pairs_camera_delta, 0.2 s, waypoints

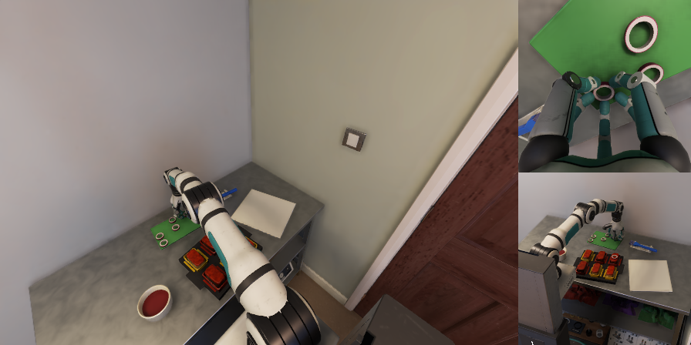R -383 212 1088, 0 78 63, -69 -46 56, 33, tips 0 -24 147, 24 -8 147, 15 21 147, -14 19 147, -24 -8 147. Base. Camera 866, 0 -78 -62

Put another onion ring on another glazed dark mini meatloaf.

position x=+1 y=-10 z=-8 rotation rx=-0.6 ry=+0.2 rz=-0.2 grip=-11 thumb thumb_x=+0 thumb_y=+3 thumb_z=-1 index index_x=-5 index_y=+1 index_z=-2 middle middle_x=-4 middle_y=-5 middle_z=-2 ring ring_x=+3 ring_y=-5 ring_z=-2 little little_x=+5 little_y=+2 little_z=-2 | base forward=+0 left=+1 turn_left=+0.0
